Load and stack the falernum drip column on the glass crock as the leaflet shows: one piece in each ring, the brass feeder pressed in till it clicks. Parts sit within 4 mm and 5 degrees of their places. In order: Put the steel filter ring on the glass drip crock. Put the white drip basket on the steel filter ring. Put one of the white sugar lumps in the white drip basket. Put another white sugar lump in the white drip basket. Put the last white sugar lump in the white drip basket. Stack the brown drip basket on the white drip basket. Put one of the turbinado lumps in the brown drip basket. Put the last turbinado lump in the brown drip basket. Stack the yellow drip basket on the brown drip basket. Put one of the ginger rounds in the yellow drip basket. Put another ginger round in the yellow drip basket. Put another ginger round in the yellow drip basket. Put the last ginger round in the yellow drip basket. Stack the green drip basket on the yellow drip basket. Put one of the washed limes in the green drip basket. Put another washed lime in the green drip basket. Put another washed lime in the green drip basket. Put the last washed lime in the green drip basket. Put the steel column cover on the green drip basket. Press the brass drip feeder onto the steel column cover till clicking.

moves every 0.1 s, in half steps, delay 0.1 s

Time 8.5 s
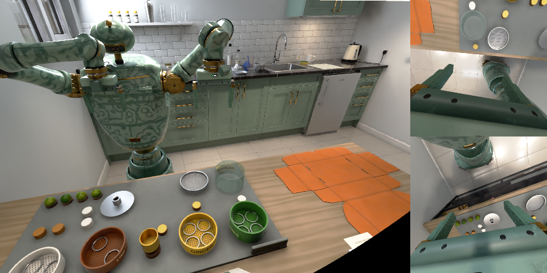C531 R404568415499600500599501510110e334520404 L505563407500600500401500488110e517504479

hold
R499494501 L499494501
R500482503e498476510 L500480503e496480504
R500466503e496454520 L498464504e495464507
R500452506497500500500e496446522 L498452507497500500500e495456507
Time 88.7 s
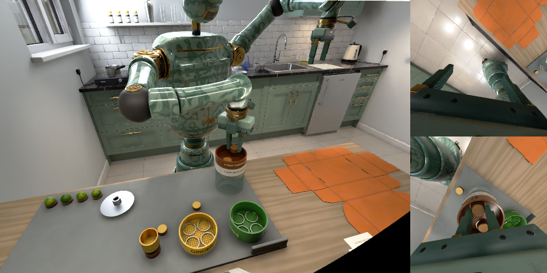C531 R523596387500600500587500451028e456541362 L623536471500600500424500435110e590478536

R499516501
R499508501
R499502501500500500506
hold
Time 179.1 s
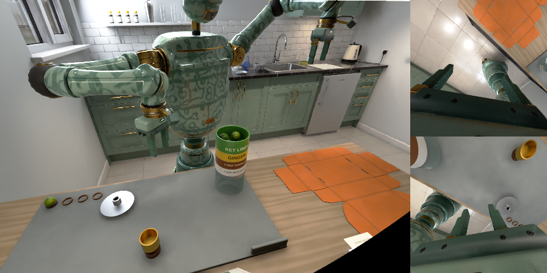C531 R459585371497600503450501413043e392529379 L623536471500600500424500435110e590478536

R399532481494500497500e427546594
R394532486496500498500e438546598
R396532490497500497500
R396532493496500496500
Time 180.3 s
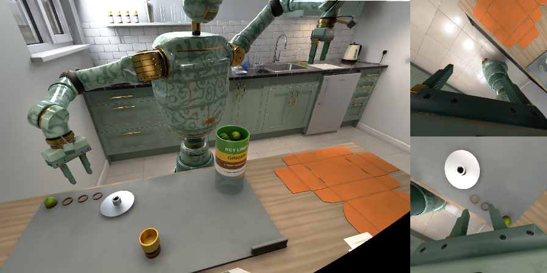C531 R392608365510599495451501413043e366545436 L623536471500600500424500435110e590478536

R402532484496500496500e503514506
R400532483496500496500e502508493
R407530485497500497500e502508485
R426524487496500498500e502508482
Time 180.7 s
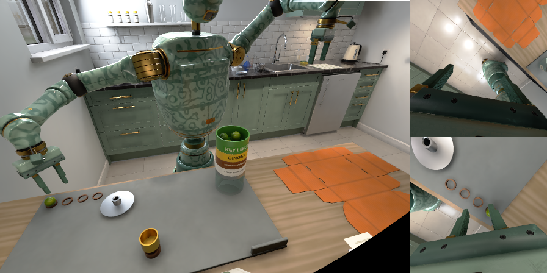C531 R370615362514599493451501413043e367547437 L623536471500600500424500435110e590478536

R447518489e502508482
R472508493
R493500495500500500500
hold
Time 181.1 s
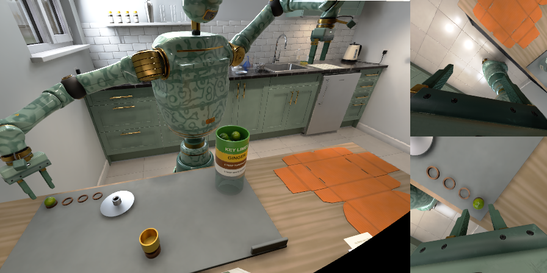C531 R360619361515598492451500413043e367549434 L623536471500600500424500435110e590478536

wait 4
R500500500
hold
hold
R503516500
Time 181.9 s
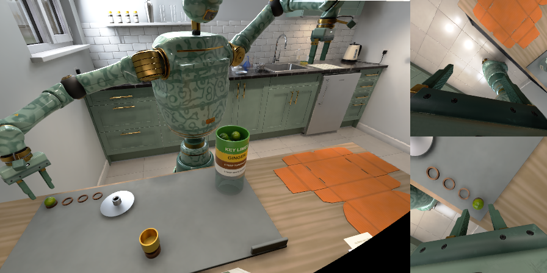C531 R361619360515599492451500413043e367549434 L623536471500600500424500435110e590478536

R504532499
R503540500
R501540501500500500497
R500532500e507524496
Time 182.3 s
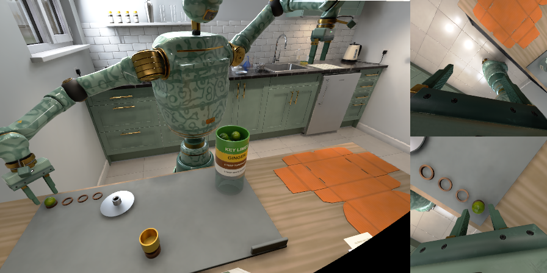C531 R361626360515598492451500413041e368551433 L623536471500600500424500435110e590478536

R499524501500500500497
hold
R500502500499500501497
hold
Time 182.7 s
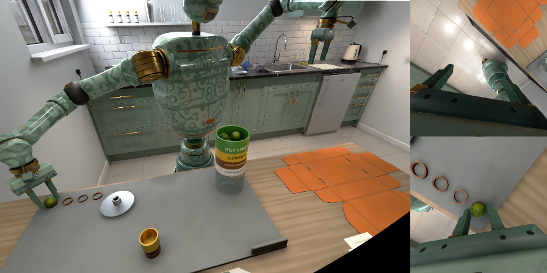C531 R361630360515598492451500413034e369555432 L623536471500600500424500435110e590478536

R500500500500502500497
hold
R499500501500500500497
hold
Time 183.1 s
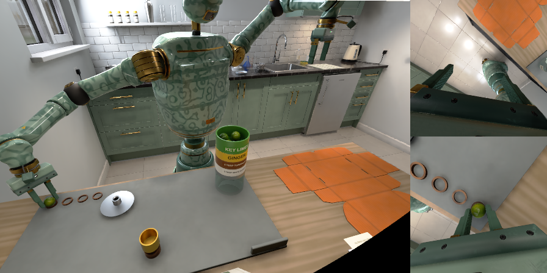C531 R361630360515598491451500413031e369555432 L623536471500600500424500435110e590478536

hold
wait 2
R501472501
R503442500
R506418500e488460511
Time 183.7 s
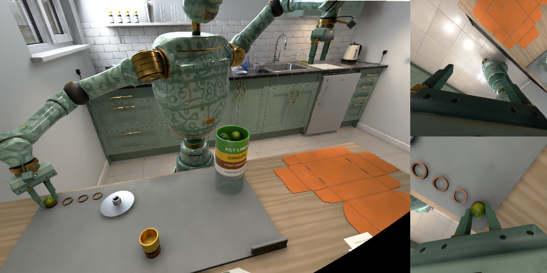C531 R361628360515599491451500413030e368554433 L623536471500600501424500435110e590478536

R513404502e488454514
R528404504e489458515
R546412506e494464514
R566428507e497474514 Le501500501
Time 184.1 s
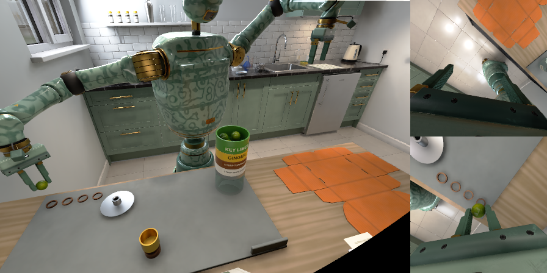C531 R364608361514599491451499413030e366544436 L623536471500600500424501435110e590478536

R583444508e498486510
R593462510e500498503
R601472510
R603476509
